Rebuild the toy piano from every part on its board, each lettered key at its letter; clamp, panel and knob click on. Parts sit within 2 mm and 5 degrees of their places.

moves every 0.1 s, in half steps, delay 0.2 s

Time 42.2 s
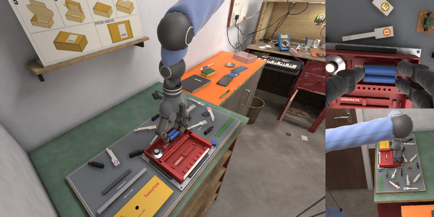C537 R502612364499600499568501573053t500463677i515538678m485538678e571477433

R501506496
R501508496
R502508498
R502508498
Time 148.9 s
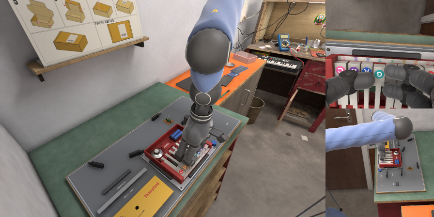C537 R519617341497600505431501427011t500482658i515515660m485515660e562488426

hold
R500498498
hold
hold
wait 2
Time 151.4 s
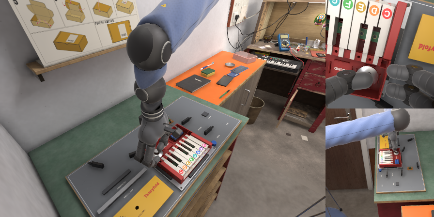C537 R484613340499600502448501415018t500479658i515519660m485519660e553485413

R367498493500476500500e449510397
R368498491500478502500e449518387
R380502491500480502500e455526388
R400508492500482502500
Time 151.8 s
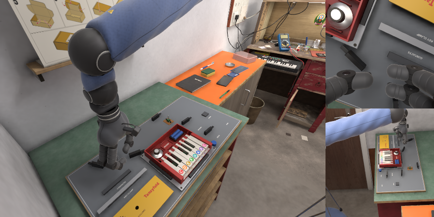C537 R455613339501600501464501407018t500479658i515519660m485519660e543486395

R428510493500488502500
R458508497501492504500
R480506498
R492502499502498502500
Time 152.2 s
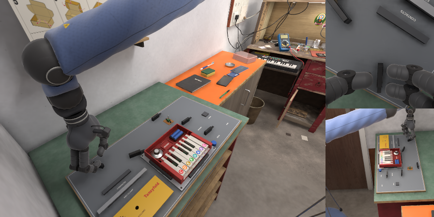C537 R436615338501600499474500403018t500479658i515519660m485519660e535492373

R498500498
R499498496
R500498498
hold
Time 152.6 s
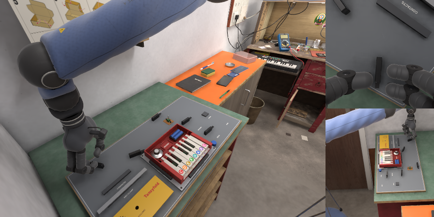C537 R434616338500600500476500403018t500479658i515519660m485519660e534493370

hold
hold
R504502499
R504506501500502500500
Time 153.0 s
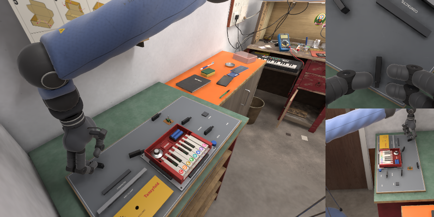C537 R434616338500600500476500403018t500479658i515519660m485519660e533493370

R504512501
R504516501500502500500
R504518499
R502514498
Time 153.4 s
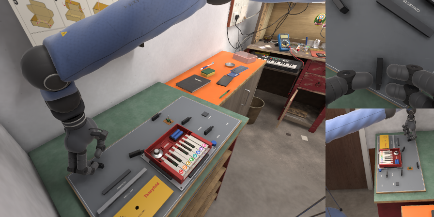C537 R434618338500600500475500403018t500479658i515519660m485519660e534494370

R503508496
R503504496
hold
hold
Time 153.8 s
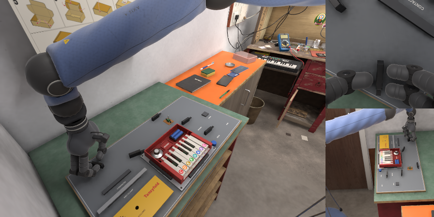C537 R434621338500600500474500403018t500479658i515519660m485519660e533497370

hold
Rt500505501i500495500m500494500
hold
R502498498t500505500i500495500m500494500
Rt500504500i500495500m500494500
Rt500504500i500495500m500494500
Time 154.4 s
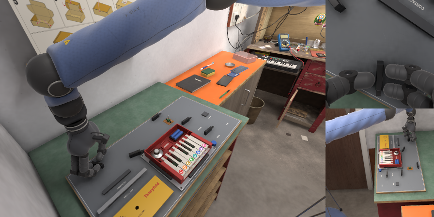C537 R434621338500600500474500403011t500482659i515516660m485515661e533497370

Rt500504500i500495500m500494500
Rt500500499i500499499m500499499
Rt500502497i500498498m500498497
Rt500503497m500497497
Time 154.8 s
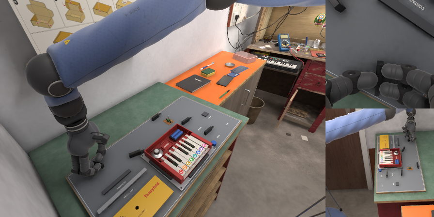C537 R434621338500600500474500403003t500485660i515512661m485511662e533497370

Rt500504498i500498499
R504490499
R509480497
R521464498500504500500
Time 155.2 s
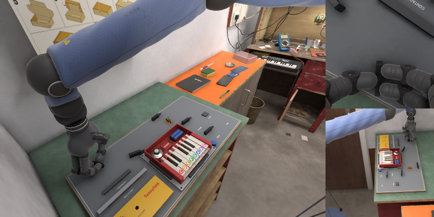C537 R434622338500600500474500403003t500485659i515511660m485511660e533497370

R543448500500510500500
R571446502500514500500e524454571
R597456503500518500500
R620476501500524498500
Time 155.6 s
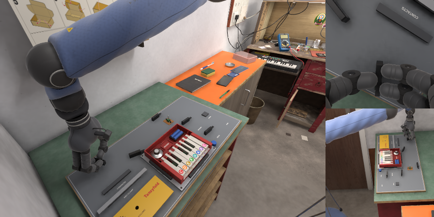C537 R439615338500600500471500404003t500485659i515511660m485511660e535492377

R634490502500528498500
R640498501498528498500e546502596
R642498501498530498500e546502585
R638498500499528496500e544506575
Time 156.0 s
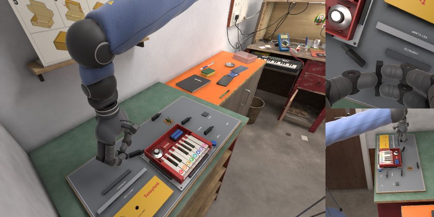C537 R462609339499600501456500410003t500485659i515511660m485511660e545485399

R630498499501526496500e539512564
R610504499500522498500e535514555
R586510499498518498500e527516541
R557512500499512496500
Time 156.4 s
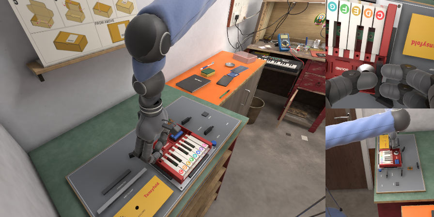C537 R490609339499600501439500421003t500485659i515511660m485511660e555485416

R529512499
R513508498
hold
hold
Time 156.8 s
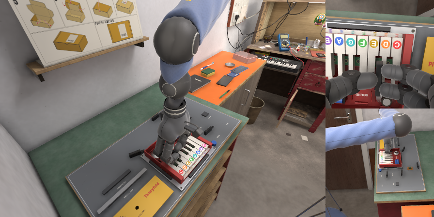C537 R503612339499600500432500427003t500485659i515511660m485511660e559487422

R502498498
hold
hold
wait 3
R501498496500500498500
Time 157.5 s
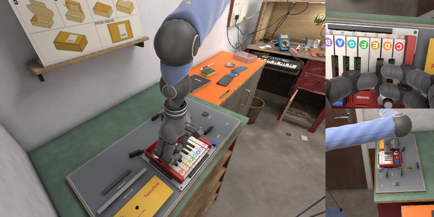C537 R503612339500600500432500427003t500485659i515511660m485511660e559488422

R501500496
R501504496
R501508496
R503510496
R502510498
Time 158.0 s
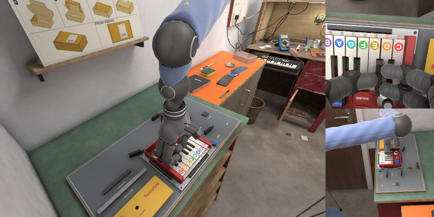C537 R503613339501600500432501427003t500485659i515511660m485511660e558488422

R500498498
hold
hold
hold
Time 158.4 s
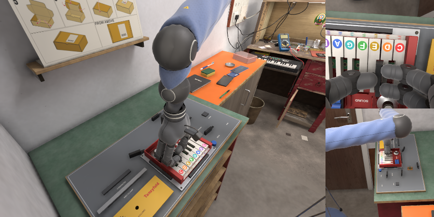C537 R503614339501600500432501427003t500485659i515511660m485511660e558489422

hold
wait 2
R502496498
R502492498
hold
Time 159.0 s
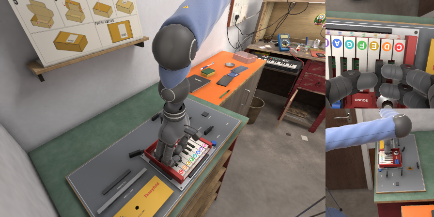C537 R503614339501600500432501427003t500485659i515511660m485511660e558489422

R503494496
R503500496
R502506498
R502510498
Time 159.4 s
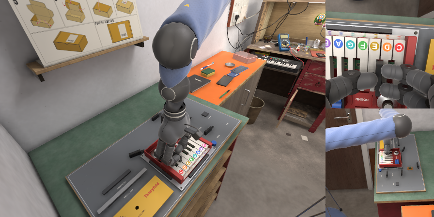C537 R503614339501600500432501427003t500485659i515511660m485511660e558489422

R500510498
R500508498
R502508498
R503506496
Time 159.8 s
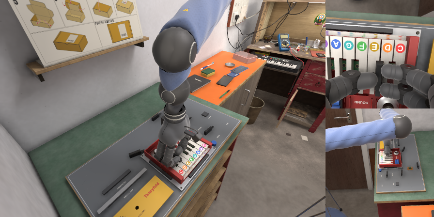C537 R503616339501600500432501427003t500485659i515511660m485511660e558490422

hold
hold
Rm500497499
Rt500502499i500499500m500498500
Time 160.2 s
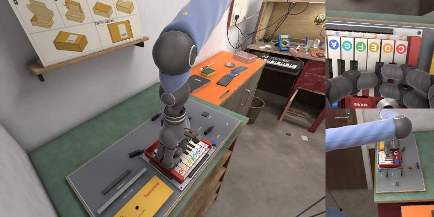C537 R503617339501600500432501427003t500485659i515511660m485511660e558491422

Rt500499500i500501500m500501500
Rt500498500i500502500m500502500
Rt500497500i500503500m500503500
Rt500496500i500504500m500504500
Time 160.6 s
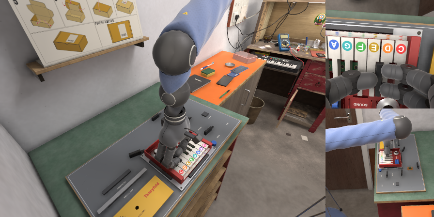C537 R503617339501600500432501427004t500485659i515512660m485511661e558491422

Ri500504500m500504500
Rm500504500
Rm500502500
hold
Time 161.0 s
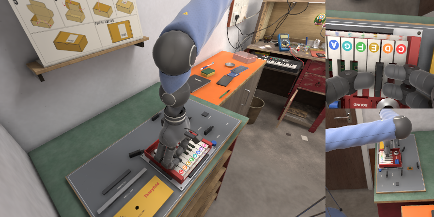C537 R504617339501600500432501427012t500481659i515516660m485515660e558491422

hold
R500494498
R498486500500498500500
R487476502500488500500m500501500
R475470506500474500500t500501500
R454474508500458500500e491472484
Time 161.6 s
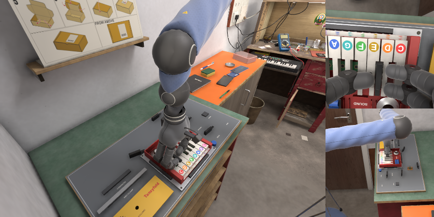C537 R503616339501600500432501426014t500480659i515517660m485517660e558491422

R435484513500442500500e483470471
R420492518500428500500e477464459
R413496521500420502500e476466455
R411494521500418502500e474472453
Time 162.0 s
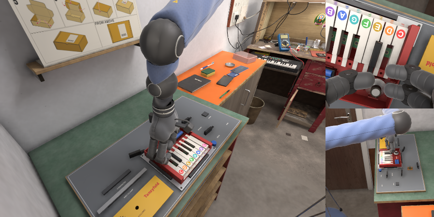C537 R494612341501600500457501410013t500481659i515517660m485517660e556485418

R417500520500422502500e474484453
R426504517500432502500e476492455
R443514514500448502500e478504462
R464516508500464502500e485508473
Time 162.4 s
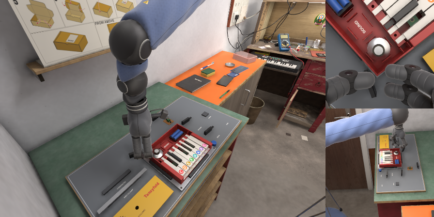C537 R476612346501600500513500401013t500481659i515517660m485517660e551478408

R483514503500482502500
R496508499502492502500
R498504498
R501500496500500502500
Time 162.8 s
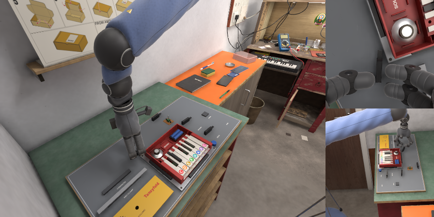C537 R467615349501600500541499409013t500481659i515517660m485517660e547478402

R500500498
hold
hold
hold
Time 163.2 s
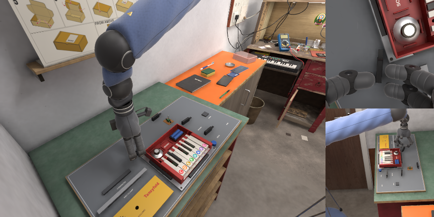C537 R466616349500600500542500409013t500481659i515517660m485517660e547479402

hold
R502500498
R502506498
R503512496
R503514496
R502514498
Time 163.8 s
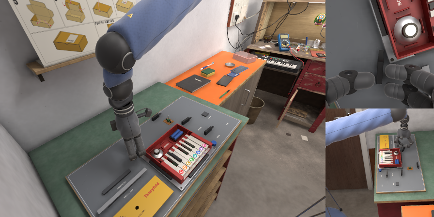C537 R466617349500600500541500409013t500481659i515517660m485517660e547480402

R502514498
R502510498
R502504498
hold
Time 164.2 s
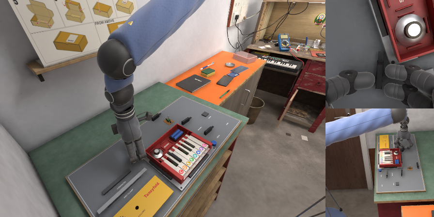C537 R466621349500600500541500409013t500481659i515517660m485517660e547482402

hold
Rt500504500i500495500m500495500
Rt500505500
Rt500505500i500495500m500495500
Rt500504500i500495500m500494500
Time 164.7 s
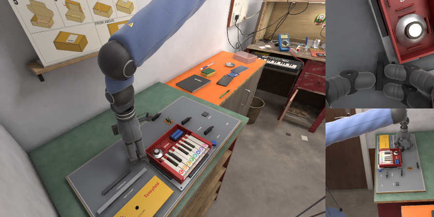C537 R466621349500600500541500409009t500483659i515515660m485515661e547483402

Rt500499500i500495500m500494500
Rt500500499i500499499m500499499
Rt500503497i500498498m500499498
Ri500499498
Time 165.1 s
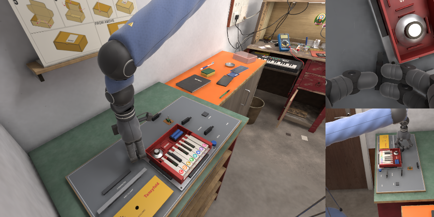C537 R466621349500600500541500409003t500485660i515510661m485510661e547483402

Rt500505498i500497499m500498499
R502486498
R502472498500498500500
R509454497500490500500t500504498i500496498
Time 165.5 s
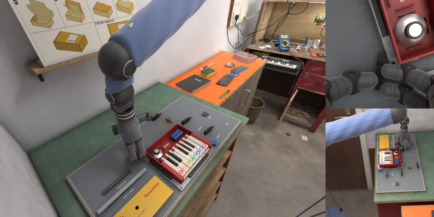C537 R466621349500600500541500409003t500486659i515511661m485512660e547483402

R521444498500478500500e511456506
R537450498500460500500e515448509
R551466501500440500500
R568484504500422498500
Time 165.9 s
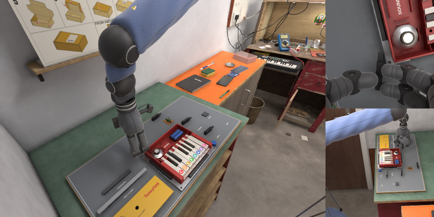C537 R469612349500600500552500414003t500486659i515511661m485512661e549476404

R579494502500408498500
R587496501500400500500e524450514
R589496502500398500500e524450512
R589496504500396498500e524452512
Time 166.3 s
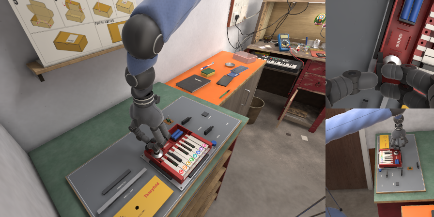C537 R484610349500600501591501458003t500486659i515511661m485512661e554465408

R589498504498398498500e525468519
R583496501498404498500e529504544
R575500501498414498500e532552573
R559506502500430498500e525562565
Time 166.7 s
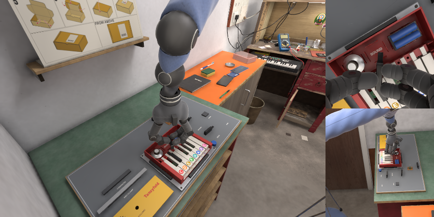C537 R502609350499600501595501531003t500486659i515511661m485512661e560454411

R542512501500450498500e516552546
R525510496500470498500e507542528
R511506496500488500500e505534519
R505504495500496500500e501522508
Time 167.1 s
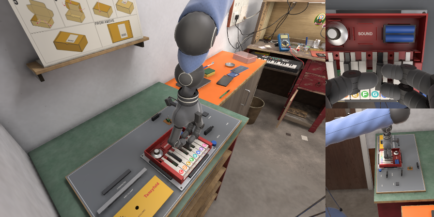C537 R513611351499600500571500571003t500486659i515511661m485512661e565464423

Re499514504
hold
hold
hold
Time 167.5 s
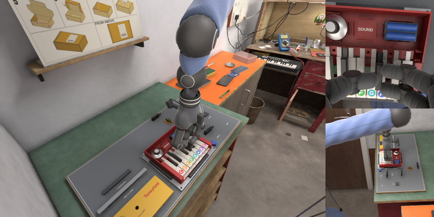C537 R514612351500600500568500573003t500486659i515511661m485512661e566468426

R500498498
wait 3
R500498498500500502500
R501498496497500504500
R501500496495500503500
R500504498
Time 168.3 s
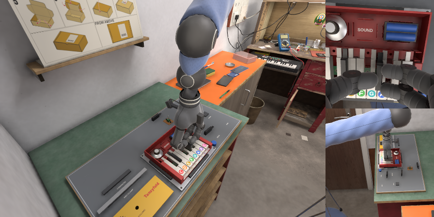C537 R514612351499600500568501573003t500486659i515511661m485512661e566468426

R500508498
R501510496
R501510496
R502496498
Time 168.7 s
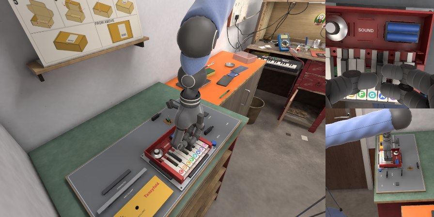C537 R514614351498600498568503573003t500486659i515511661m485512661e567470428

hold
hold
hold
hold
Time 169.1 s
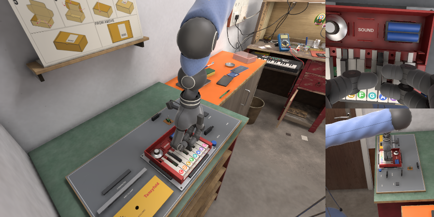C537 R514614351498600498568503573003t500486659i515511661m485511660e567470428

R501498496
hold
R500496498
R500494498
hold
